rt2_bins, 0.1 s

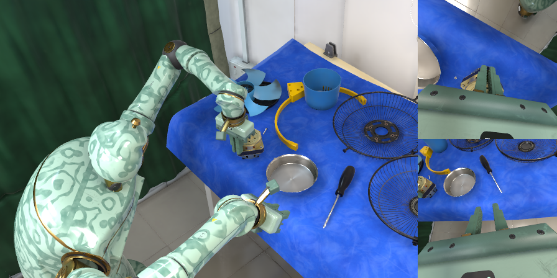R 669 -7 147, 43 60 -68, 82 -58 0, 24. L 524 286 65, 0 0 -100, -84 54 1, 6. Camera 741 -851 1253, -18 69 -70, 98 14 -12

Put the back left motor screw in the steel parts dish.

0 128 128 128 128 128 128 200 128 128 130 128 128 128 255
